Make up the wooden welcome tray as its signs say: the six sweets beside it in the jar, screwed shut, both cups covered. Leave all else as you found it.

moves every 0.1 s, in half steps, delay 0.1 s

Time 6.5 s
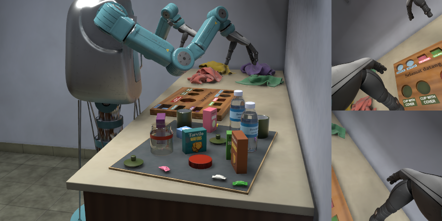C516 R578563659500600500600500503096t515488623i521606624m504606625e512554615 L530559734500600500400500497096t515512623i521394624m504394625e477561778

hold
R502500490 L500496500
R503498476e506494469 L500490500e507488507
R505496454e510488441 L500486500e510482512
R508494430500502500500e510484422 L500486500e510480512
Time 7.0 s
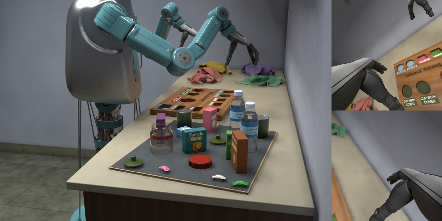C516 R579562656500600500600500503096t515488623i521606624m504606625e512554612 L530558734500600500400500497096t515512623i521394624m504394625e478560778

R507494414500504500500e504482411 L500488500e507484507
R510492402e495486415
R507490397500504500500e487494426
R503492396
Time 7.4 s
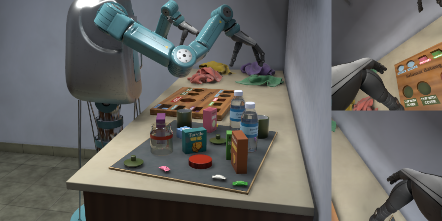C516 R581561637500600500600500501096t515488623i521606624m504606625e513551595 L530556734500600500400500497096t515512623i521394624m504394625e479557780

R494492399500504500500
R482492398500504502500
R467490403500504502500
R453490409500504500500
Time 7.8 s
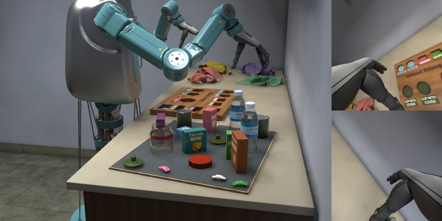C516 R578559616500600500600500498096t515488623i521606624m504606625e508551580 L530556734500600500400500497096t515512623i521394624m504394625e479557780

R441492417500504500500
R432492425500504500500
R424492431500504502500e440502433
R419492437500504502500e429480416
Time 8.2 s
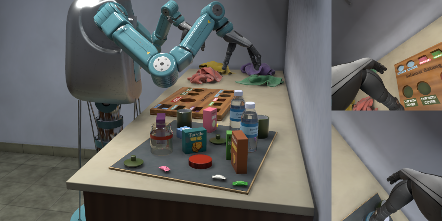C516 R565557598501600500600499495096t515488623i521606624m504606625e497553566 L530556734500600500400500497096t515512623i521394624m504394625e479557780

R420492443500504502500e421460408
R425492446500504502500e418460422
R439494457e433474448
R457496471
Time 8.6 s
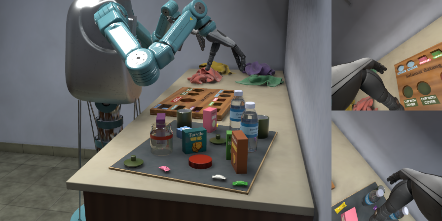C516 R549555586501600500600499492096t515488623i521606624m504606625e481548549 L530556734500600500400500497096t515512623i521394624m504394625e479557780

R477498483
hold
R498500500
hold
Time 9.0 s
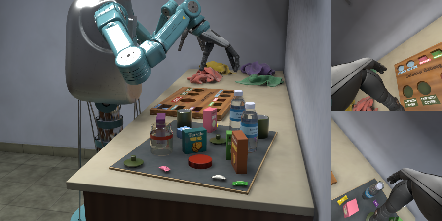C516 R544555583500600500600500492096t515488623i521606624m504606625e474545545 L530556734500600500400500497096t515512623i521394624m504394625e479557780

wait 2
L502502500496496499500
L506506501488490498500
L511510504480484496500
L514512509473478492500e460518506
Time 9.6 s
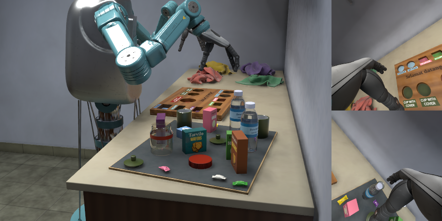C516 R545555583500600500600500492096t515488623i521606624m504606625e474545545 L531557734501600496400501494096t515512623i521394624m504394625e478558780

L517514516469472492500e449518510
L520514524466466489500e441520508
L519514535462460488500e431522506
L519514547460456486500e423520507
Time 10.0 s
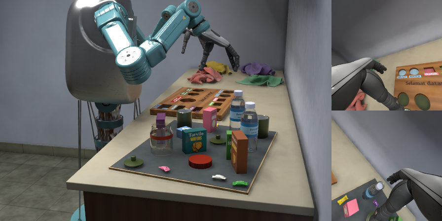C516 R545555583500600500600500492096t515488623i521606624m504606625e474545545 L535559736509596475403503474096t515512623i521394624m504394625e468562781

L517512559462454484500e419516508
L513510568465454483500e417510508
L507506577467454481500e415502507
L500502582471456480500e415494507
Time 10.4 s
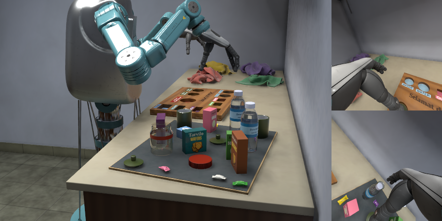C516 R545555583500600500600500492096t515488623i521606624m504606625e474545545 L539561747531584456417501444096t515512623i521394624m504394625e452565783

L493498582478460479500e419488506
L490494580482464480500e425482505
L487490573486468481500e434480505
L487488565487474483500e444478503
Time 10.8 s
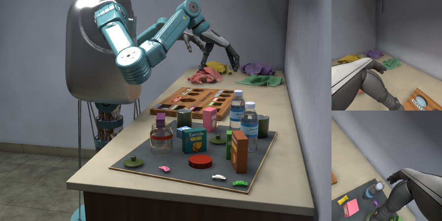C516 R544555583500600500600500492096t515488623i521606624m504606625e474545545 L539560765556569455438499422096t515512623i521394624m504394625e435563784

L487488553491480486500e454480503
L488488540494486489500e465482503
L490492529498490491500e475488501
L495496515e485494501
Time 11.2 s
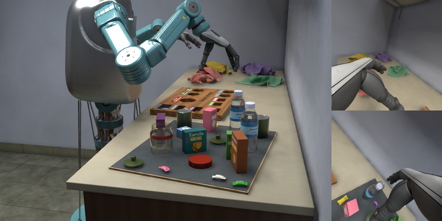C516 R544555583500600500600500492096t515488623i521606624m504606625e474545545 L537557776570559459450499413096t515512623i521394624m504394625e424558785

L499498506e496498499
hold
hold
hold
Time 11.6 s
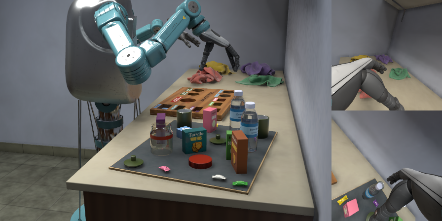C516 R545555583500600500600500492096t515488623i521606624m504606625e474545545 L536556779572558461452500412096t515512623i521394624m504394625e423557785

E498499
E482489
E457474
E435462
